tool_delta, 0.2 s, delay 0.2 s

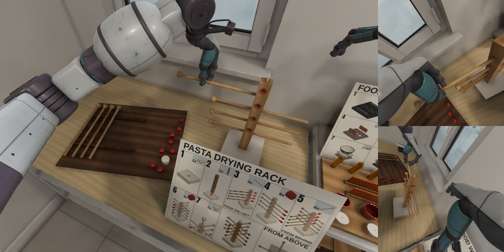R 452 260 404, 0 100 1, -38 -1 92, 119, tips 21 -44 130, 30 160 131, 5 160 132. L 54 368 556, -10 98 -18, -41 -21 -89, 5, tips 21 -45 153, 34 -70 154, 10 -70 154. Base. Head 17 48. Camera 686, 0 74 67, 100 0 0

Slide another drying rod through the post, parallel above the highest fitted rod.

R499500500500500500500t500500500i500500500 L596500498500500500495t501486496i498508497m499507497 B500500500
